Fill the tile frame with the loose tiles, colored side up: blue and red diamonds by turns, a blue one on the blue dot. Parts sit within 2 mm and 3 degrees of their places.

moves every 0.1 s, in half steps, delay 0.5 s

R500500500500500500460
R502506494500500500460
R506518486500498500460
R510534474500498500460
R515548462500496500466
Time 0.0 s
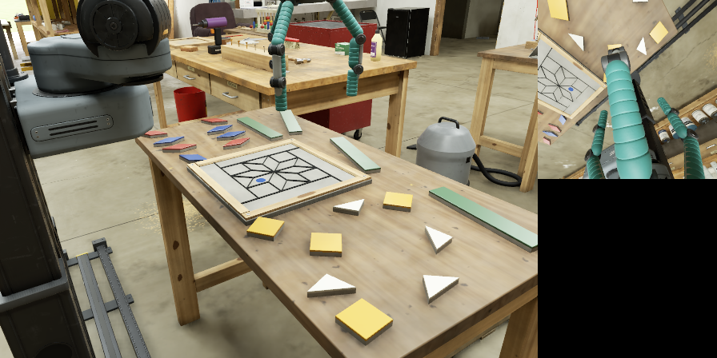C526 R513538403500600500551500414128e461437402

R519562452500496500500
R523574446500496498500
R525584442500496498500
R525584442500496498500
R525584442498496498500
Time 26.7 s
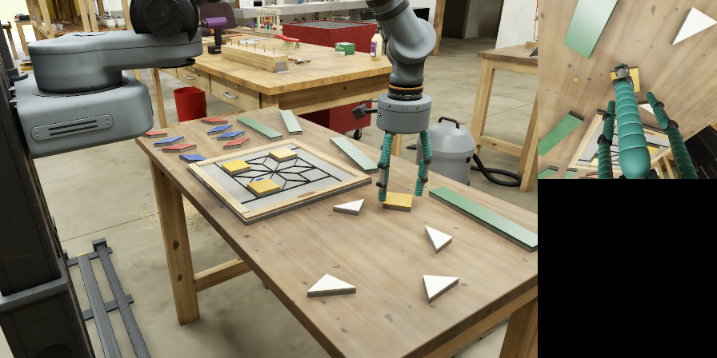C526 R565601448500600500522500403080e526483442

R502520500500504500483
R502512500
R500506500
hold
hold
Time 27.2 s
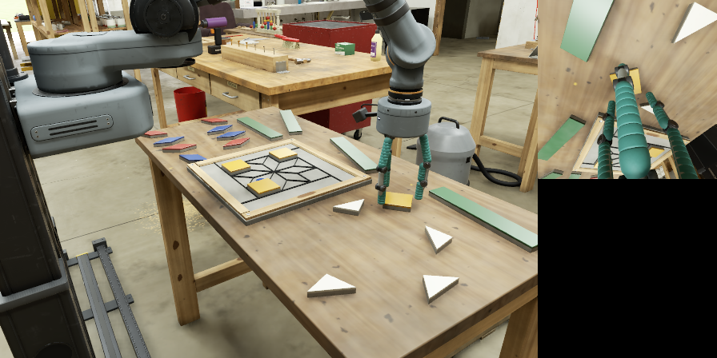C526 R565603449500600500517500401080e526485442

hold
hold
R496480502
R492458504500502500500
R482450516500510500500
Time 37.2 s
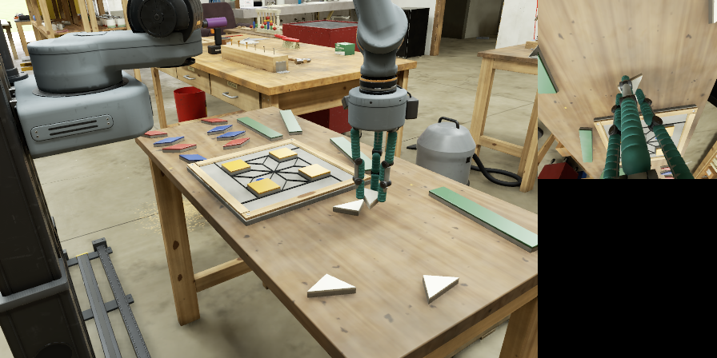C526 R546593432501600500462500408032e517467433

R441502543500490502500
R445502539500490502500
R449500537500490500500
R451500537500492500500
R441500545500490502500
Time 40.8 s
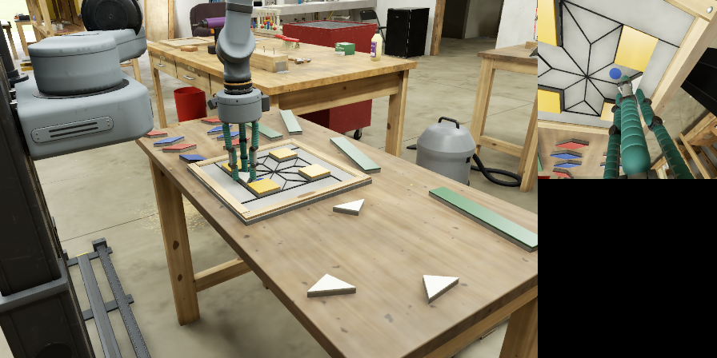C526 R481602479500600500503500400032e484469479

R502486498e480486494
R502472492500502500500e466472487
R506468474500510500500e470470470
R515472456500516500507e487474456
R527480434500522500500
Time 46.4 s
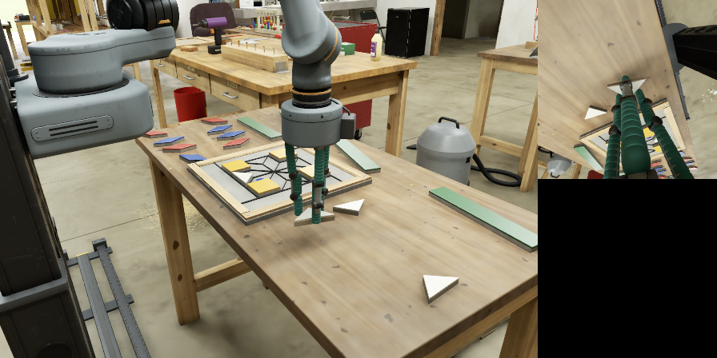C526 R517593417500600500430500428032e492467430

R490502598500486500500e479504572
R489504594502486500500
R491506580502488500500
R495506564502490500500
R497510544502492500500
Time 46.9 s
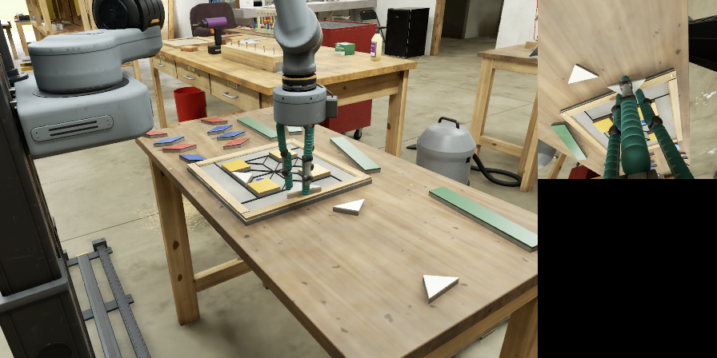C526 R513593445500600500440500420032e489465449

R496510528500494500500
R498512512500496500500
R500512504
R502510500
R500506498
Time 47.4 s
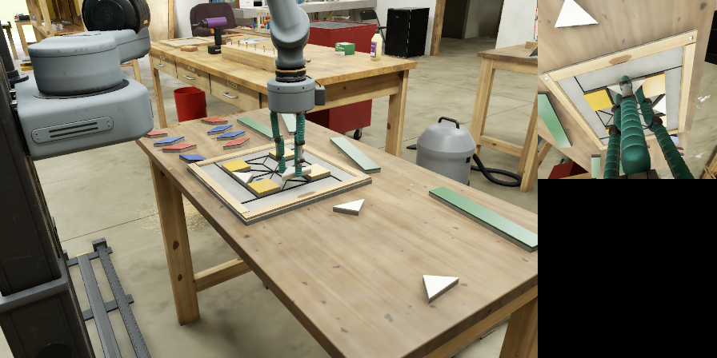C526 R510594468500600500449500414032e486467466

hold
hold
R500500500
hold
hold
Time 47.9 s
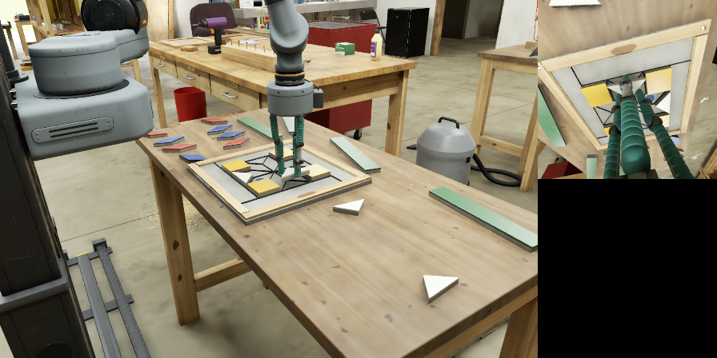C526 R510597471500600500452500412032e486469469

R500502500
R500506500
R502508500
R502508500
R500508500
R500508500
R500508500
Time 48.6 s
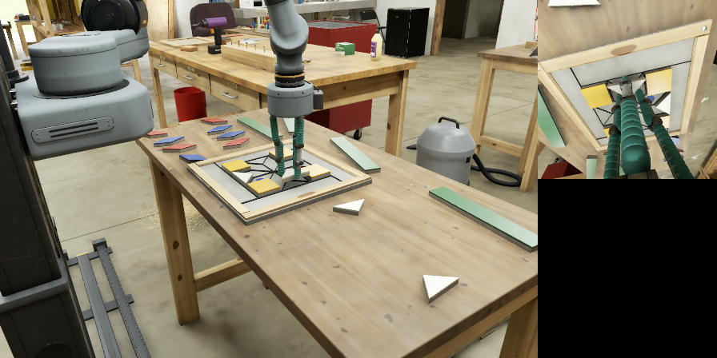C526 R510598471500600500452500412032e487470469

R500510500
R500510500
R500508500
hold
R500502500500500500510
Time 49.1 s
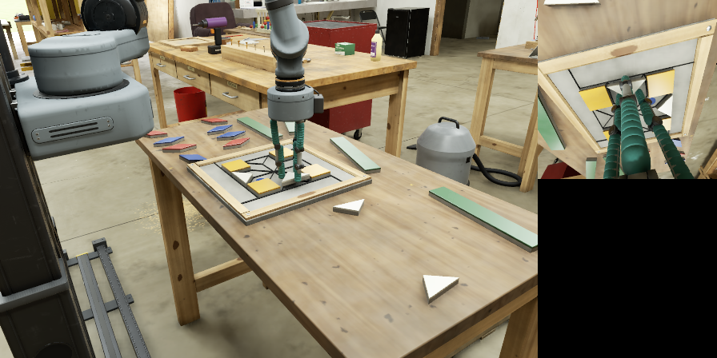C526 R510600471500600500452500412032e488471469

R500502500500500500507
hold
hold
hold
hold
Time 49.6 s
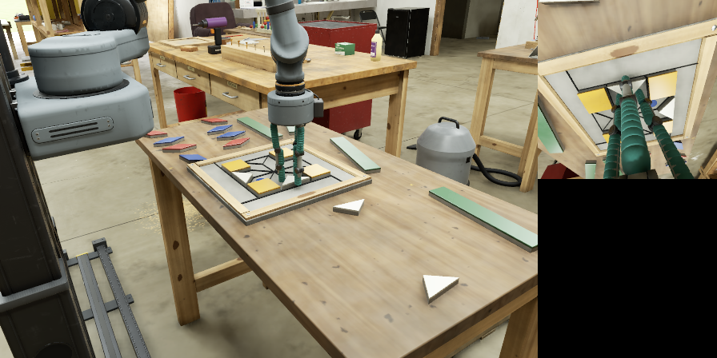C526 R510602471500600500452500412032e489473469

R502486498
R504472492
R512468478500498500500
R521470460500498500506
R535478437
R543488421500498502500
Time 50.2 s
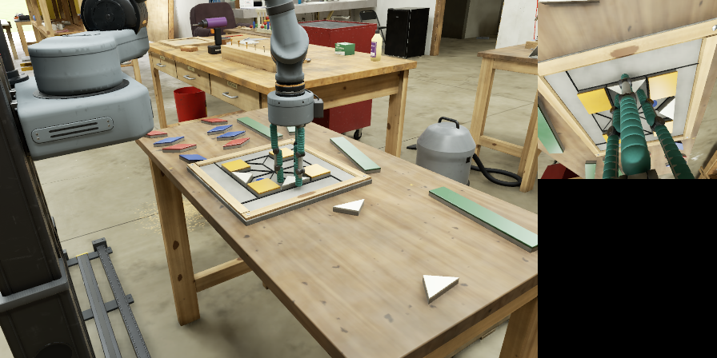C526 R510602471500600500452500412039e489473469

R549494411
R551496407500498500500
R551498407
R549500407498498500500
R549500407498498500500
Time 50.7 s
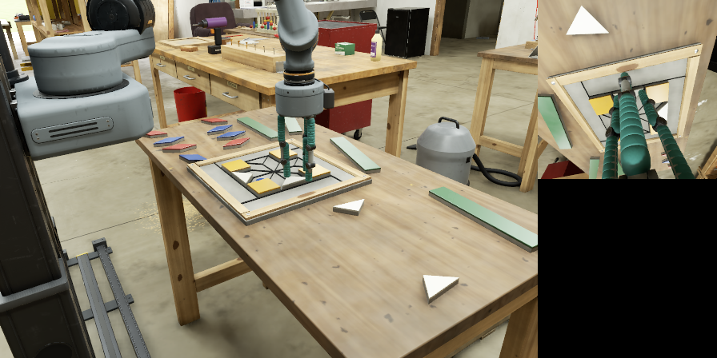C526 R516595461500600500453500412045e489468463

R551500407500498498500
R551500407500498498500
R551500405
R551500407500498500500
R551500407500498500500
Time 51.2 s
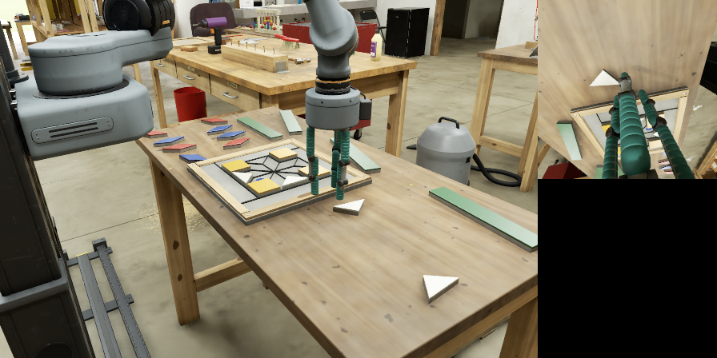C526 R530594436499600500455500411045e499470445

R551500409498498498500e523530444
R551500409498498498500e525534442
R547504413500498498500e525534438
R547508413500498498500e525538438
R541512425500498498500
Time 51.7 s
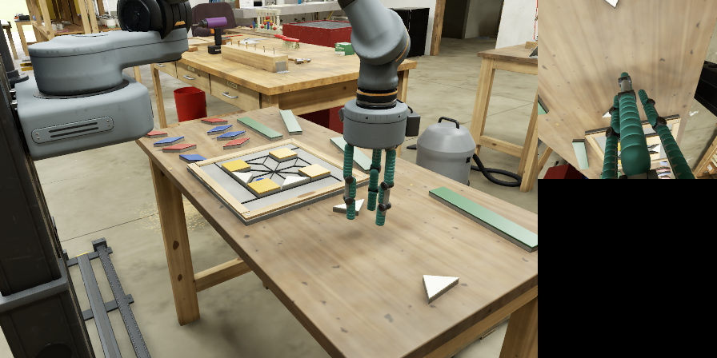C526 R544594411499600501456500410045e507475427

R533516441
R523520460500498498500
R514520476
R506516488
R504510498
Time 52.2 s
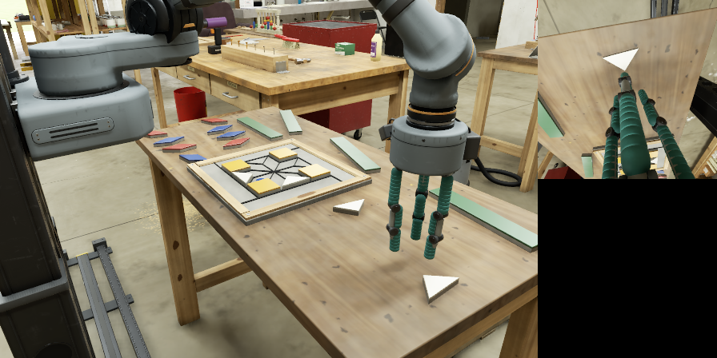C526 R557595387499600500458500409045e515485410

hold
R500500500
hold
hold
R504512500
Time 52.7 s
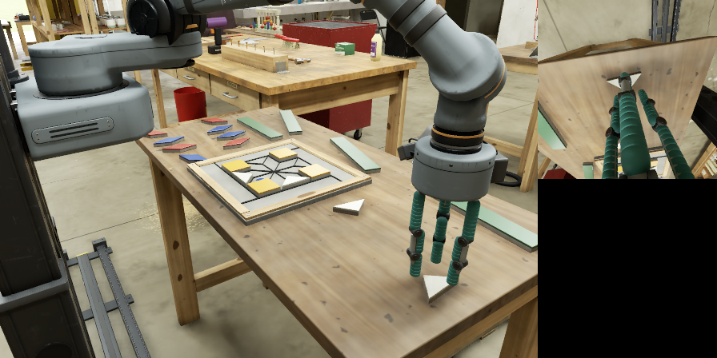C526 R562600379500600501459500409045e519492402

R506522498
R506524498
R502520498498500500483
R500512500
R500506500
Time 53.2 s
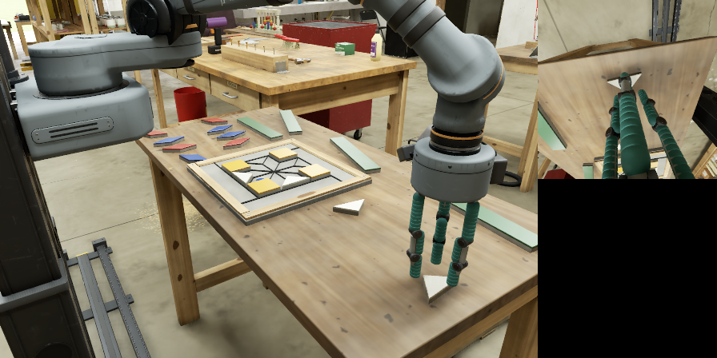C526 R562600379500600500459500409045e519493402

hold
hold
hold
hold
hold
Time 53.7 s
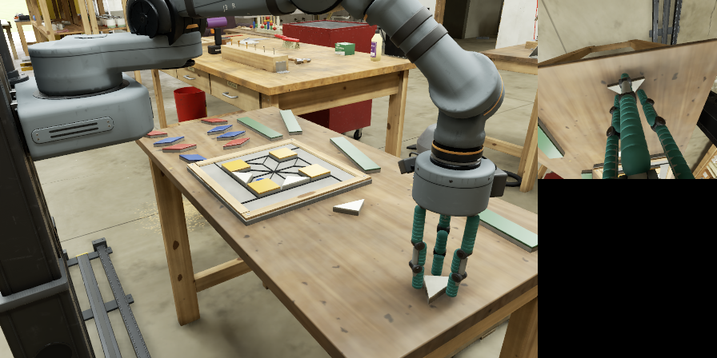C526 R562605379500600500459500409038e520497402

hold
R500478504
R496458510502498500500
R490450526502490500500
R483456542500480500500
R477466568500472502500
R469478584500468502500
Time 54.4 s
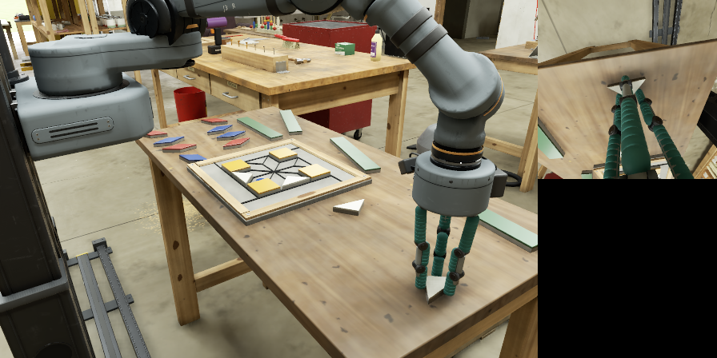C526 R562605379500600500459500409032e520497402

R465488595500468502500
R464494599500468502500
R464498601500468502500
R464500601500468502500
R466500601500468502500
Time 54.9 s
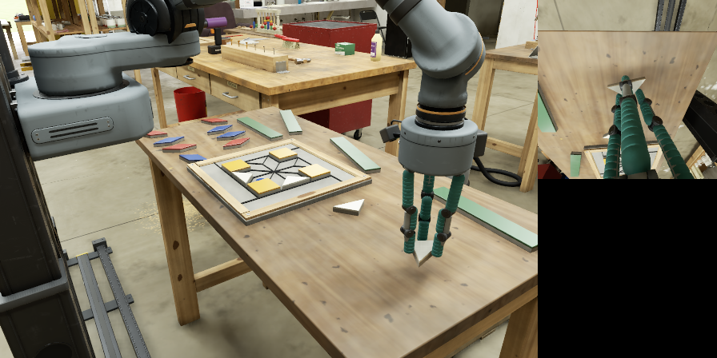C526 R558594391501600500475500403032e517485409

R466500601500466500500
R464500601500466500500e477484570
R464500599500468502500e475486570
R464500599502468502500e475490566
R466500601502468502500e479490566
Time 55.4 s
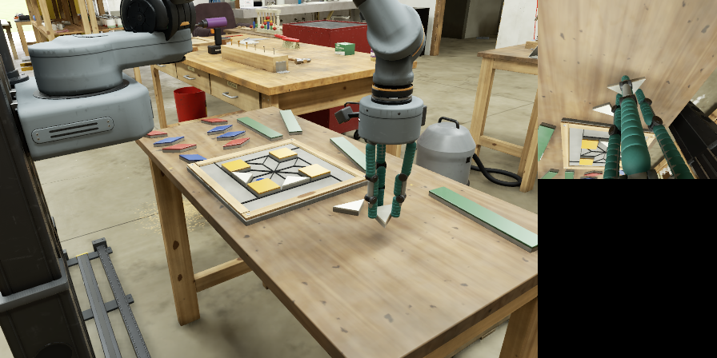C526 R548593417500600500505500400032e511476428

R466500601500468502500
R466500603500466500500
R464500601502466500500
R464498601502468500500
R464500601500468500500
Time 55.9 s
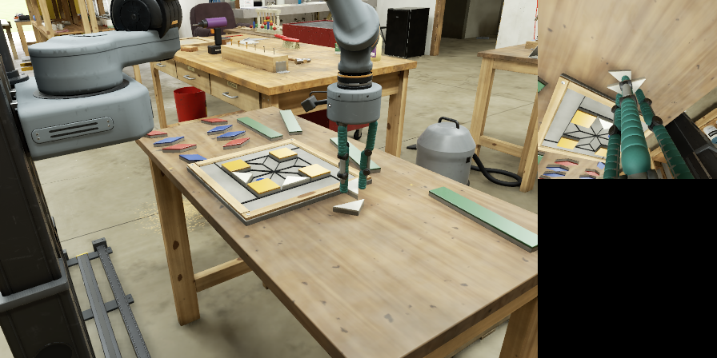C526 R538593444500600500536500407032e505471447

R466500601500468500500
R466502599500466502500
R467502591502468502500
R473506576502470500500
R479508564502472500500
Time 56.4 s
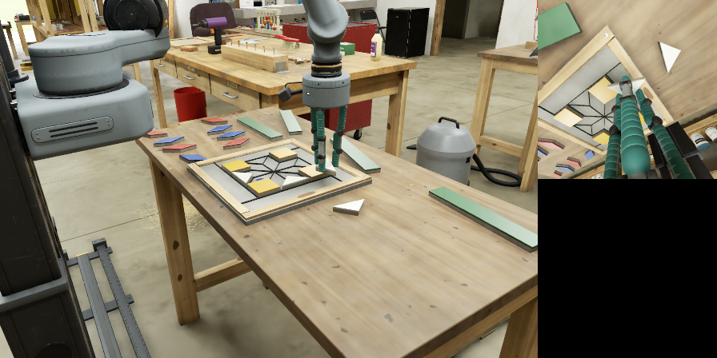C526 R528593471500600500562500422032e498469465

R485510546502478500500
R490510528502486500500
R496512512
R498512502500498500500
R500510500
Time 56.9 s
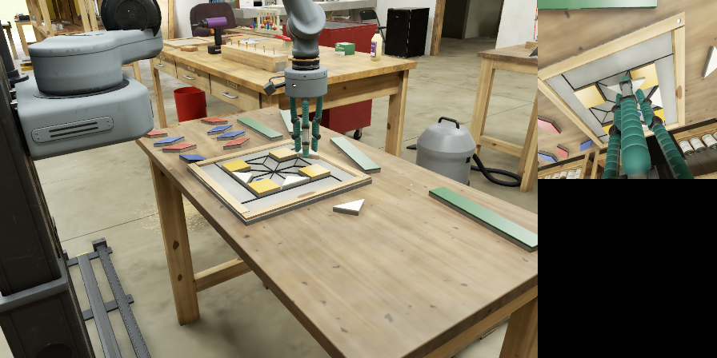C526 R519594495500600500583500444032e491470482

R500506500
hold
hold
R500500498
hold
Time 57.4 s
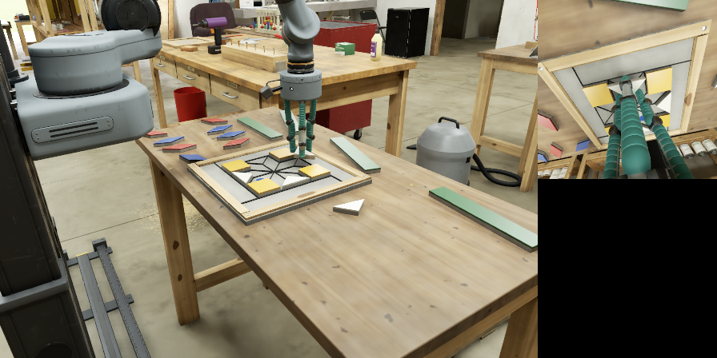C526 R517597501500600500588501452032e490472487

hold
R500504500
R500506500
R502508500
R502508500
R500508500
R500508500
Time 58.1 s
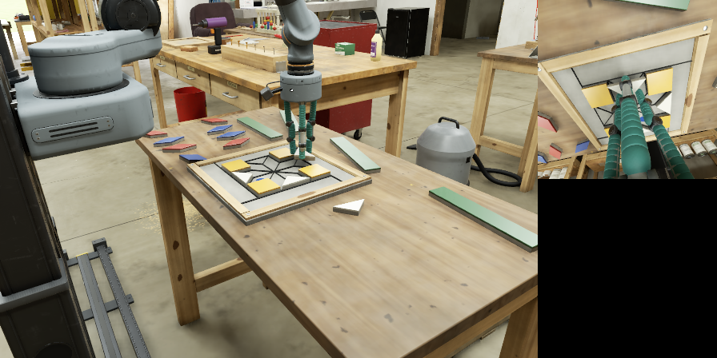C526 R517598500500600500588500452032e490473487

R500508500
R500508500
R500508500
R500508500
hold
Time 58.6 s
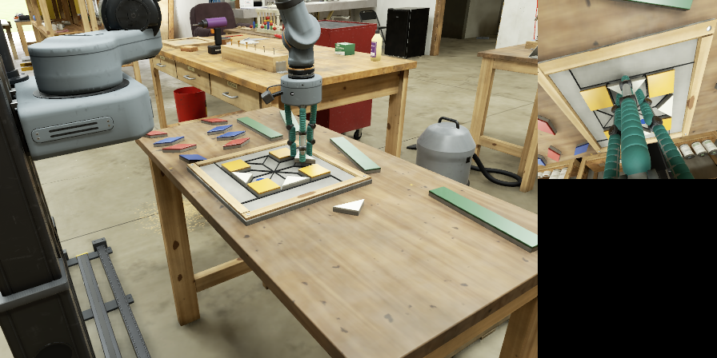C526 R518600500500600500588500452032e491474488

R500502500500500500510
R500500500500500498506
hold
R500500500
hold
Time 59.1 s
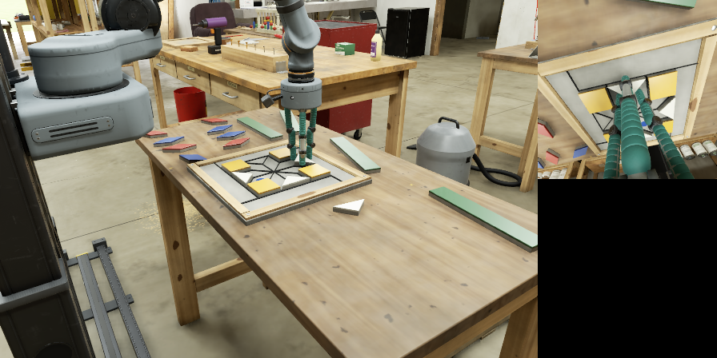C526 R517602500500600500588500452032e492476488

hold
hold
hold
hold
hold
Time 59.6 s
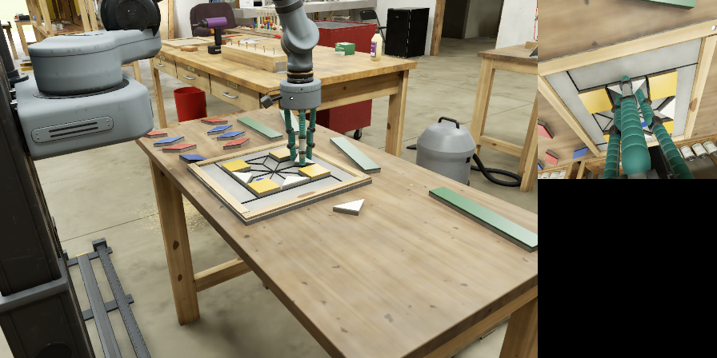C526 R517602500501600500588500452034e492476488

R502486498
R504472492500502502500
R510468474500510502500
R517474452500518500507
R527480430500524500500e507486450
R533486413500528500500e519490440
R536492401498532500500e527494436
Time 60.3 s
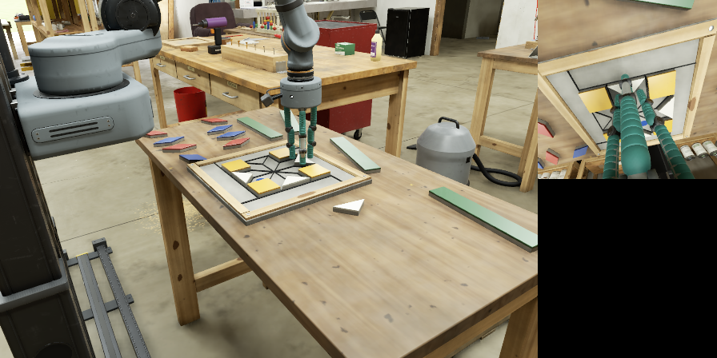C526 R518600500501600500588500452038e492475488

R540496395498532500500e531502432
R542498395500530500500
R538500397500530500500
R538502399498532500500
R537508405498530500500
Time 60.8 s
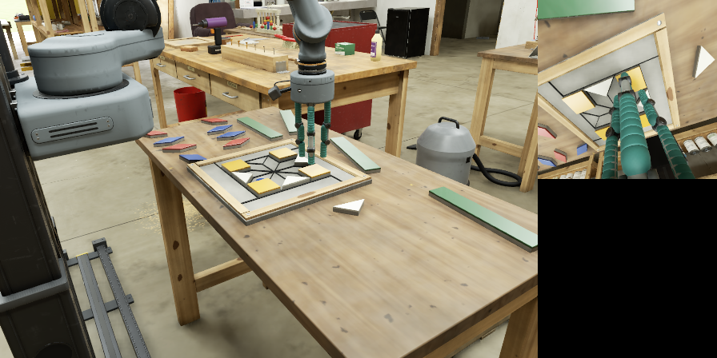C526 R524594483500600500576500435045e494470477

R533514417500530500500
R527518434500526500500
R517520454500520500500
R510520472498512498500
R504514488498506498500
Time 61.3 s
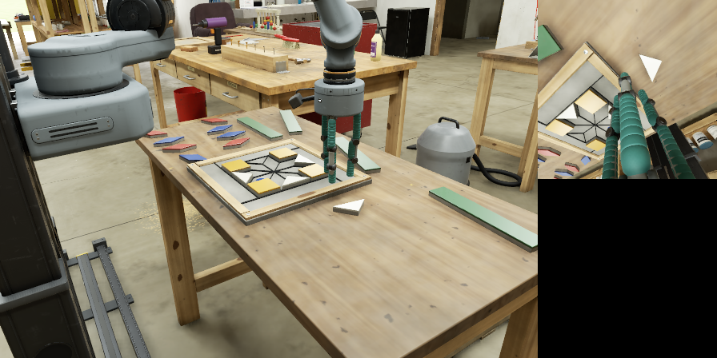C526 R535594456500600500554500416045e502471458

R502508498
hold
hold
R500500500
hold
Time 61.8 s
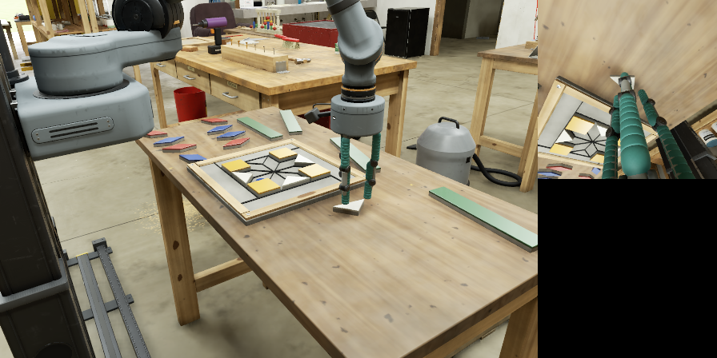C526 R541600442500600500537500407045e508476446

R500502500
R500512500
R502522500
R502524500
R502520500500500500483
R500512500
R500506500
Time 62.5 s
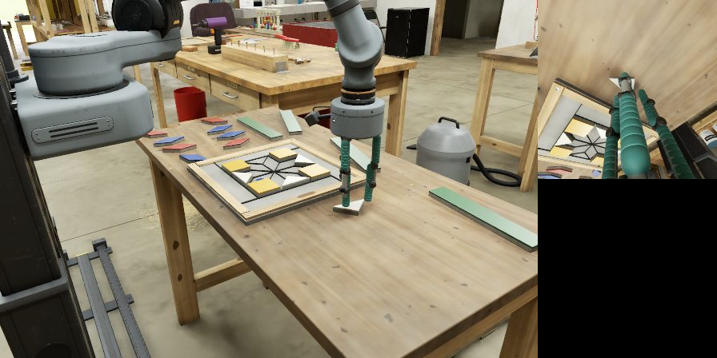C526 R541601442500600500537500407045e509477446

hold
hold
hold
hold
hold
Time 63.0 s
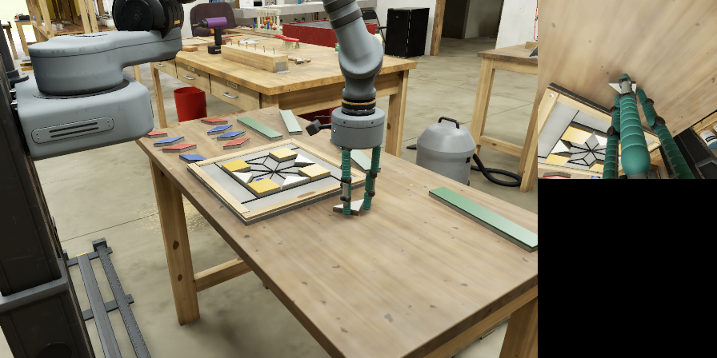C526 R541605442500600500537500407037e511481446

R498478504
R494456508
R482450520500498500500
R471456536500496500500
R457468557500496502500
R445478573500494502500
R437488581
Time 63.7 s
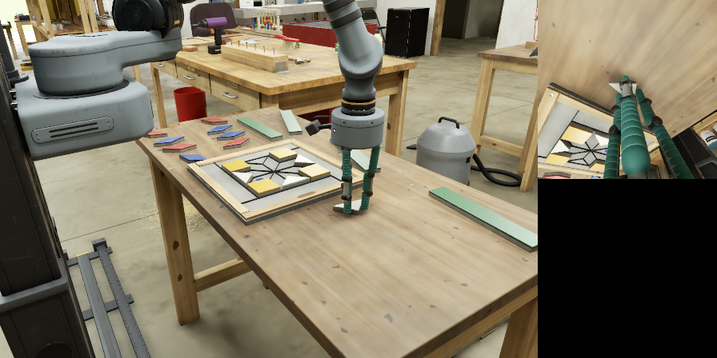C526 R541604442500600500537500407032e510480446

R433494583500494500500
R433498583500494502500
R431500585500494502500
R433500585502494502500e449496561
R433500585502494500500e449498561
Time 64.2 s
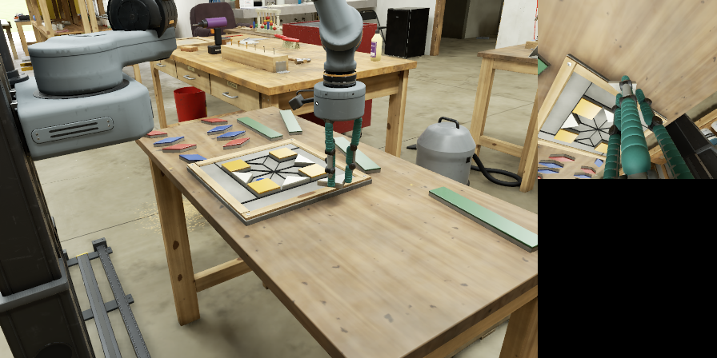C526 R532594454500600500540500408032e501469455

R431500585500496500500
R433500585500494500500
R437500581500494502500
R441502577502494502500
R449506567
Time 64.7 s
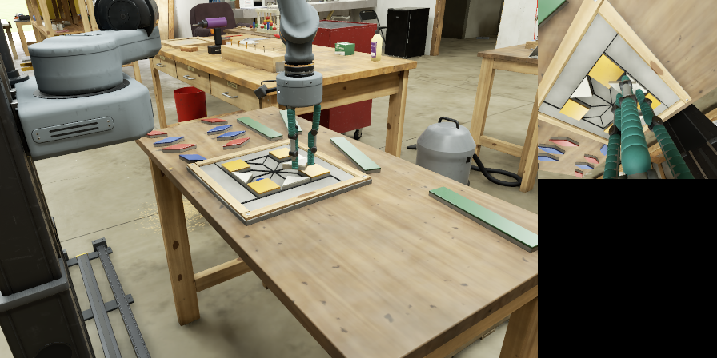C526 R514593476500600500545500411032e488466472

R457510553502496500500
R471510538500496500500
R482510524
R492510510
R496512502
